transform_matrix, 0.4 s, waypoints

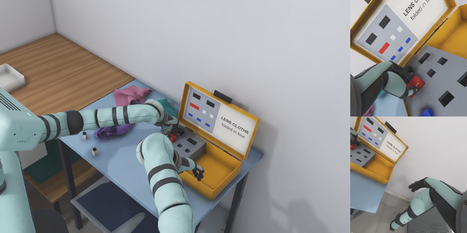R 516 -58 1083, 0 0 -100, 100 0 0, 81, tips 13 -10 103, 18 89 104, 3 90 105. L 667 316 880, 2 0 -100, -94 -35 -2, 10, tips 13 -27 104, 19 -50 105, 4 -49 105. Base. Camera 159 -637 1910, 36 66 -65, 90 -44 6
right matrix: 0.000 1.000 -0.003 0.516 1.000 0.000 -0.001 -0.058 -0.001 -0.003 -1.000 1.083; gripper: 0.081; thumb: 0.013 -0.010 0.103; index: 0.018 0.089 0.104; middle: 0.003 0.090 0.105
left matrix: 0.352 -0.936 0.023 0.667 -0.936 -0.352 0.001 0.316 0.007 -0.022 -1.000 0.880; gripper: 0.010; thumb: 0.013 -0.027 0.104; index: 0.019 -0.050 0.105; middle: 0.004 -0.049 0.105
base: 0.000 0.000 0.000

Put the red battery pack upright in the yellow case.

right matrix: 0.000 1.000 -0.002 0.515 1.000 0.000 -0.001 -0.058 -0.001 -0.002 -1.000 1.083
left matrix: 0.350 -0.936 0.023 0.667 -0.937 -0.350 0.003 0.316 0.005 -0.022 -1.000 0.871; gripper: 0.000; thumb: 0.016 -0.046 0.097; index: 0.017 -0.038 0.101; middle: 0.004 -0.041 0.101
